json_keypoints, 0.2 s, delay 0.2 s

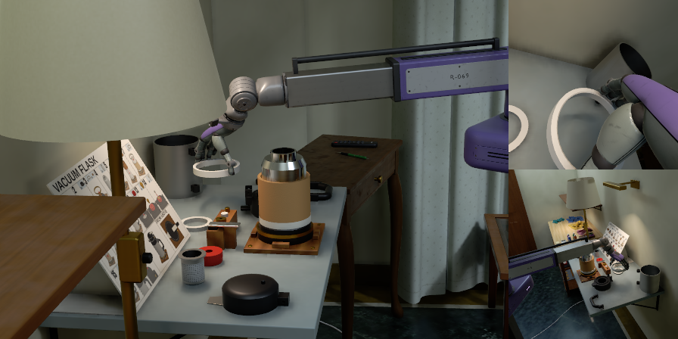R 682 496 126, -1 0 -100, 99 -11 -1, 93, tips 16 -19 118, 21 111 115, 4 112 119, -13 110 117, -29 103 97. Base. Camera -707 1891 694, 64 -71 -28, -75 -66 -4
{"arm": {"points": [683.1, 495.4, 246.0, 625.6, 502.3, 126.6, 737.9, 489.3, 125.3], "thumb": [15.5, -18.9, 117.6], "index": [21.5, 111.4, 114.7], "middle": [4.0, 112.2, 119.2], "ring": [-12.7, 109.7, 117.3], "little": [-28.6, 102.9, 97.4]}, "base": [0.0, 0.0, 0.000]}

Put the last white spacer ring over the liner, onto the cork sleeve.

{"arm": {"points": [615.7, 545.6, 310.7, 558.3, 549.4, 191.3, 670.6, 541.9, 190.1], "thumb": [13.7, -9.8, 120.0], "index": [21.4, 103.9, 117.4], "middle": [5.0, 108.2, 119.2], "ring": [-11.7, 106.1, 118.5], "little": [-28.7, 103.5, 97.2]}, "base": [-0.1, -0.1, 0.000]}
